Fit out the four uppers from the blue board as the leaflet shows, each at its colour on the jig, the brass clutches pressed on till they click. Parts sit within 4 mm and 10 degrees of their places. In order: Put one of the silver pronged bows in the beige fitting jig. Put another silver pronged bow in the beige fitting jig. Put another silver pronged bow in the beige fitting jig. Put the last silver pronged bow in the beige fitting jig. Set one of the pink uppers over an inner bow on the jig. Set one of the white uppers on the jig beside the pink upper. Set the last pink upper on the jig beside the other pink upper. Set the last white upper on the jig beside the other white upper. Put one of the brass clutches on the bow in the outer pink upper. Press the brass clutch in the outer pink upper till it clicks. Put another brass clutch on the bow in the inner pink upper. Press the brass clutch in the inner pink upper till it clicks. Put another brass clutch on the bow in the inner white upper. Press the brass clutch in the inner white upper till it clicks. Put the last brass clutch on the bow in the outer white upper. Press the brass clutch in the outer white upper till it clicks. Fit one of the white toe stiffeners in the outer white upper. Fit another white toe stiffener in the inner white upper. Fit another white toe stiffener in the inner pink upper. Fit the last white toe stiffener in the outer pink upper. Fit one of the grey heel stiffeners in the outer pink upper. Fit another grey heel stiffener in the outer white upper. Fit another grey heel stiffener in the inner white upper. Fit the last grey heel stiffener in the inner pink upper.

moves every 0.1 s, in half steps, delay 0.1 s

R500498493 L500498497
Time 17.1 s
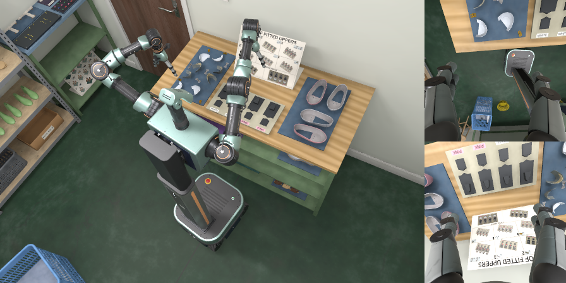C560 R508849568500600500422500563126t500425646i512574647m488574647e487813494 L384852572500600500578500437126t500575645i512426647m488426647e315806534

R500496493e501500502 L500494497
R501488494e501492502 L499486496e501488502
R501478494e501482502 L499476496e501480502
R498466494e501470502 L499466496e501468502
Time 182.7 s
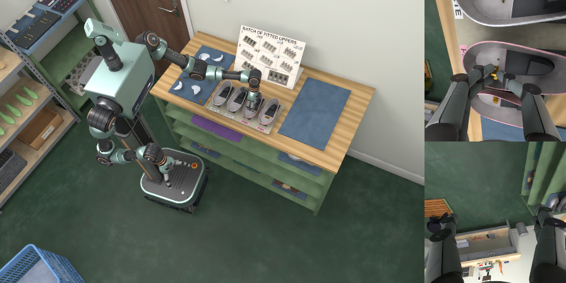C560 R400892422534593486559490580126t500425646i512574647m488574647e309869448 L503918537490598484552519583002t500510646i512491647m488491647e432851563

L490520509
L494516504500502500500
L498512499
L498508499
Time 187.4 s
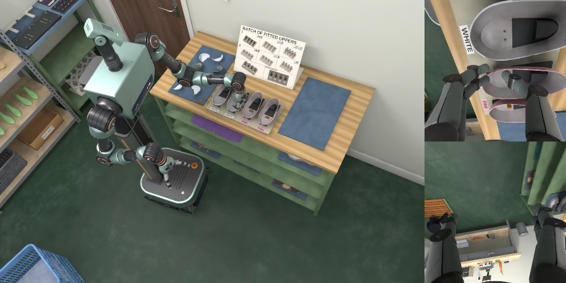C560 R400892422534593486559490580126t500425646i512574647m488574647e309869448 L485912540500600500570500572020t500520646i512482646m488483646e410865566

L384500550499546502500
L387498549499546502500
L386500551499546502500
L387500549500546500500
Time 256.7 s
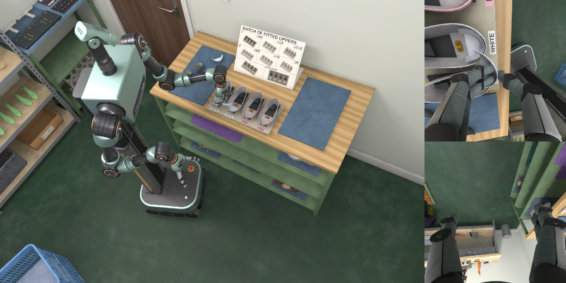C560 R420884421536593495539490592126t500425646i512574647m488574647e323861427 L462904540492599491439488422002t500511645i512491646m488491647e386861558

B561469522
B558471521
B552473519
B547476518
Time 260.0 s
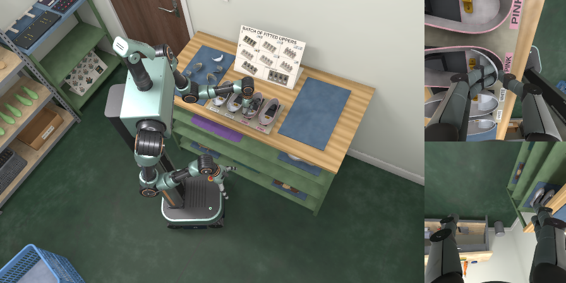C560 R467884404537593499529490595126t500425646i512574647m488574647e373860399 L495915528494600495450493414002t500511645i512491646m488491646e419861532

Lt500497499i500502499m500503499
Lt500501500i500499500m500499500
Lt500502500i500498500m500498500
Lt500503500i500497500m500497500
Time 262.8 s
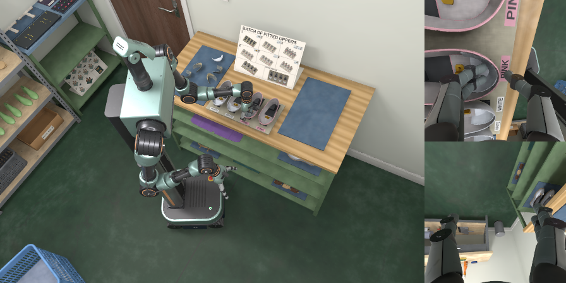C560 R467884405537593499529490595126t500425646i512574647m488574647e373860399 L493923525494599490448488415029t500524646i512478647m488477647e417862532

L500452508t500498499i500502499m500502499
L498436517501498501500t500493498i500506499m500505499
L490432543503494503500t500499500i500501500m500501500
L481440567504488501500t500494499i500504499m500504499
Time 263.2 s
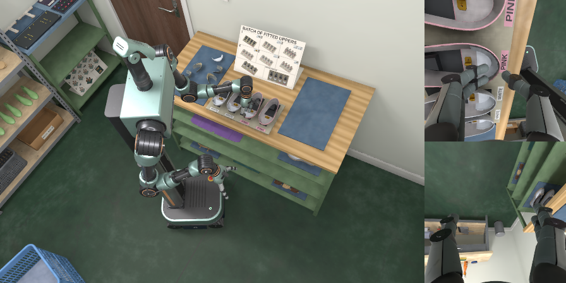C560 R467884405537593499529490595126t500425646i512574647m488574647e373860399 L493912528494599491449489415020t500519644i512482646m488481646e418862534

L472460591507484501500t500503501i500498501m500499501
L465478604510480501500t500502501i500499501
L461492612510478501500i500498501
L460498616510478501500
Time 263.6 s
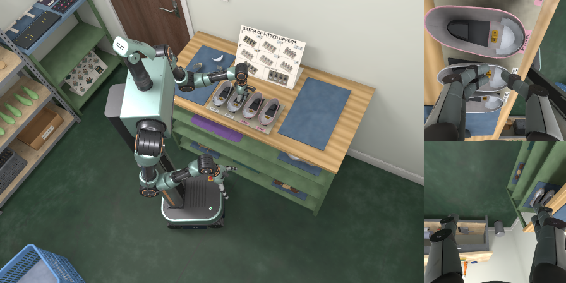C560 R467884405537593499529490595126t500425646i512574647m488574647e373860398 L487905547494600496460494408020t500519645i512482646m488481647e414860551

L460500619511476502500
L460498616511476500500
L458498617511476500500
L459498613511478500500
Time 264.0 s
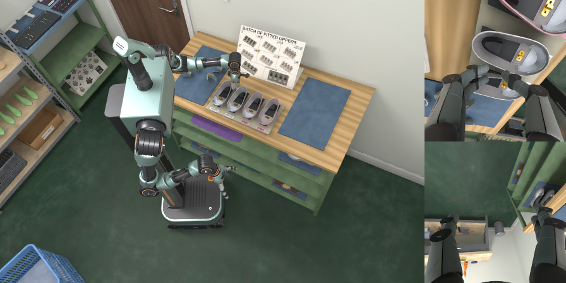C560 R467884405537593499529490595126t500425646i512574647m488574647e373860398 L479905572494600503476501403021t500520645i512481647m488481647e405850575

L460498616511478500500
L460498616510478498500
L459498613511478497500
L460496616511478497500
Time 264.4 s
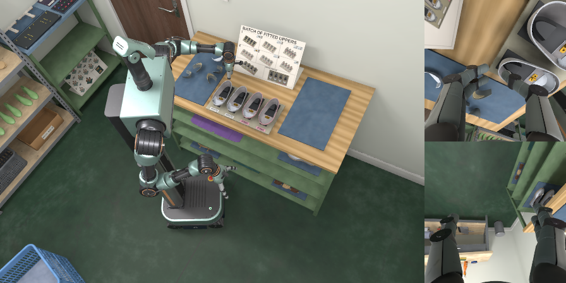C560 R467884405537593499529490595126t500425646i512574647m488574647e373860398 L471905597493599509493508401021t500520645i512481647m488481647e398833593

L461496614511478497500
L460498616511478497500
L459500613511478497500
L461500612511478497500
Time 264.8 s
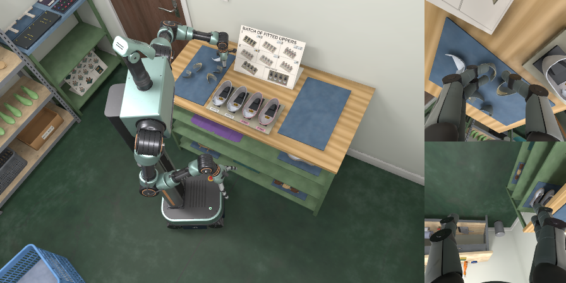C560 R467884405537593499529490595126t500425646i512574647m488574647e373860398 L463905622493599516509516402021t500520645i512481647m488481647e396815604

L465508599510480495500
L469516589510482495500
L475528564508488497500
L483536542507492498500
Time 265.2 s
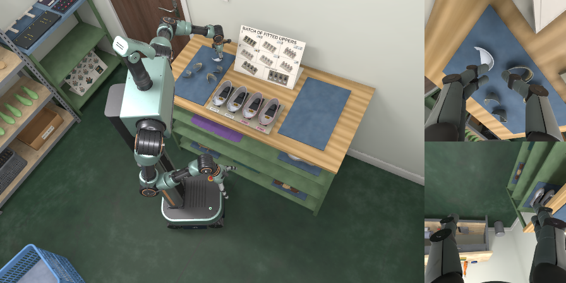C560 R467884405537593499529490595126t500425646i512574647m488574647e373861398 L456908643493598521523522405021t500520645i512481647m488481647e396810606

L491532519
L496520504
L499508499
hold
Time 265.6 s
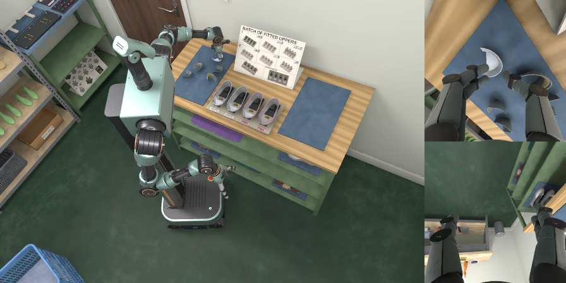C560 R467884405537593499529490595126t500425646i512574647m488574647e373860398 L455914647493597523526524406021t500520645i512481647m488481647e396819602

L499498499
hold
hold
hold
hold
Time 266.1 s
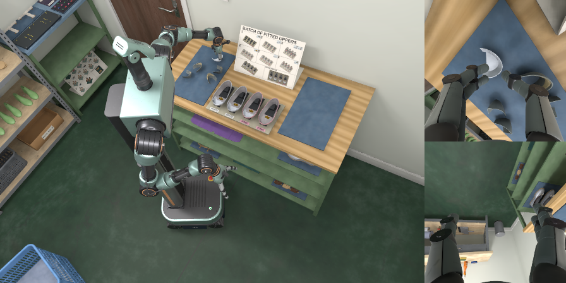C560 R467884405537593499529490595126t500425646i512574647m488574647e373861399 L455914647493597523526524406021t500520645i512481647m488481647e396820601

hold
L497496494
hold
hold
hold
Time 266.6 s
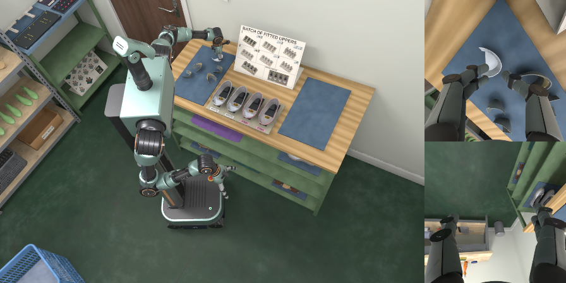C560 R467884405537593499529490595126t500425646i512574647m488574647e373860398 L454914647493597523526524406021t500520645i512481647m488481647e396820602

L500504494499498499500
L500514492499496499500
L500528492501496499500
L498538493501496499500
L497536497
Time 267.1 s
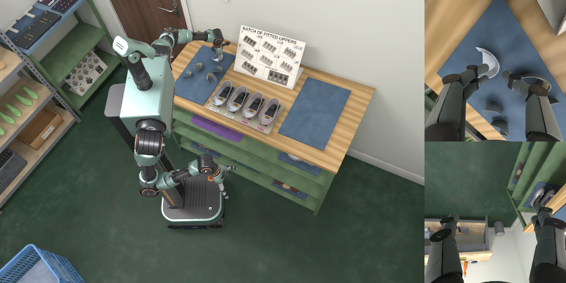C560 R467884405537593499529490595126t500425646i512574647m488574647e373860398 L455918646493597523528524407021t500520645i512481647m488481647e396824600

L497530500
L497522503
L497514503
L497506500
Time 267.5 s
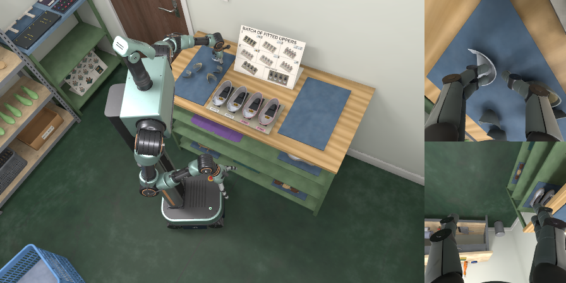C560 R467884405537593499529490595126t500425646i512574647m488574647e373861399 L455925646493597523529524407021t500520645i512481647m488481647e399830595

hold
hold
Lt500496500i500504500m500505500
Lt500495500i500505500
Li500505500m500506500
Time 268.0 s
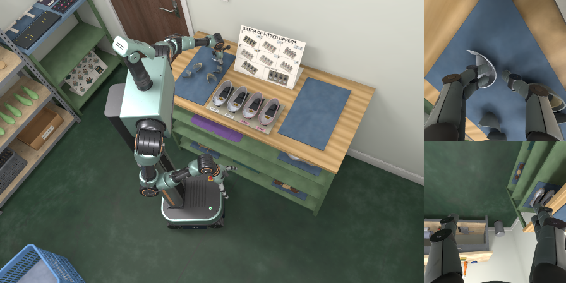C560 R467884405537593499529490595126t500425646i512574647m488574647e373861399 L454926646493597523529524407020t500519645i512482647m488482647e400831595

Lt500495500i500505500m500506500
Lt500495500i500505500m500506500
Lt500495500i500505500m500506500
Lt500495500i500505500m500506500
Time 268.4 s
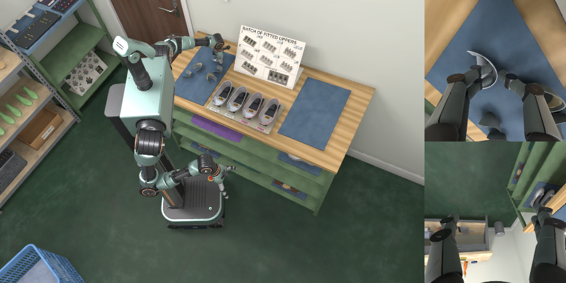C560 R467884405537593499529490595126t500425646i512574647m488574647e373861399 L454926646493597523529524407007t500513645i512488647m488489647e400831595

Lt500498499i500502499m500502499
Lt500493497i500505498m500506497
Lt500489494i500509496m500509495
Lt500487494i500510496m500510496
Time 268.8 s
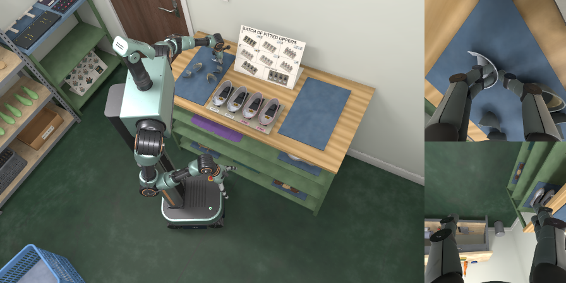C560 R467884405537593499529490595126t500425646i512574647m488574647e373861399 L454926646493597523529524407004t500511646i512489647m488491647e400831595

Lt500487494i500510496m500510496
hold
hold
L499484499
L499468499
